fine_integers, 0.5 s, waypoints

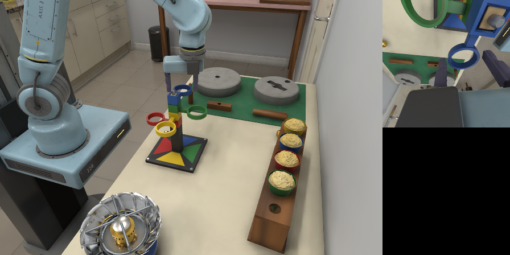R 462 144 195, -1 2 -100, -94 -34 0, 63. Base. Camera 687 -497 568, -27 75 -61, 95 32 -3
46236,14378,19473,-25659,17959,336,6294,0,0,0

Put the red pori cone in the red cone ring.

47712,13504,25775,-28843,12199,187,7194,-3,0,0
